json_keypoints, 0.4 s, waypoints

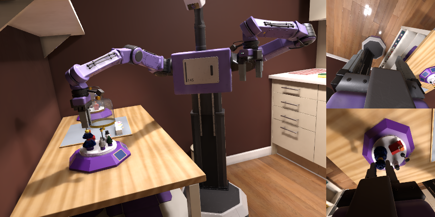R 641 -443 183, 0 0 -100, -96 -29 0, 29. L 361 250 303, 0 0 -100, 71 -71 0, 94. Base. Camera 1468 160 459, -93 -28 -24, -26 96 -10
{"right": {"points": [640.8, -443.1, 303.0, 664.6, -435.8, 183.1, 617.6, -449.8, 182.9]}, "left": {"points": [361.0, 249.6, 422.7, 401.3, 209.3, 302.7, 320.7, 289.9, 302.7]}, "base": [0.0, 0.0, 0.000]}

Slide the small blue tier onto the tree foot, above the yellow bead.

{"right": {"points": [640.6, -443.4, 287.8, 650.6, -440.2, 167.8, 631.1, -446.0, 167.8]}}
